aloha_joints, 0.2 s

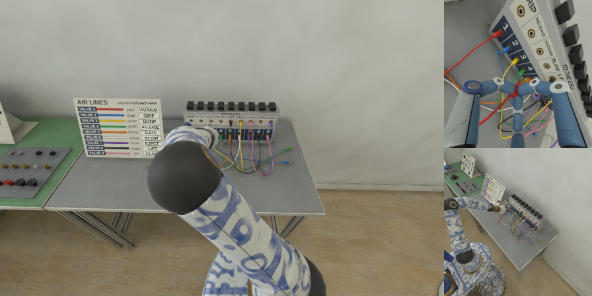R joints -72 37 -52 114 -8 0 108, 603 205 1025, 74 -3 -67, 28 -89 36, 9, tips 0 -14 133, 8 4 131, -12 7 133. Torso joints 572. Base. Head 0 48. Camera 19 151 1595, 67 0 -74, 0 -100 0
[-1.259, 0.646, -0.910, 1.998, -0.133, -0.001, 1.890, 0.06, 0.000, -0.014, 0.133, 0.008, 0.004, 0.131, -0.012, 0.007, 0.133, 0.572, 0.000, 0.000, 0.000, 0.000, 0.836]

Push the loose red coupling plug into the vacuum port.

[-1.078, 0.714, -0.782, 1.881, -0.156, -0.050, 1.851, 0.00, 0.000, -0.005, 0.126, 0.008, 0.004, 0.132, -0.002, -0.003, 0.123, 0.572, 0.000, 0.000, 0.000, 0.000, 0.836]
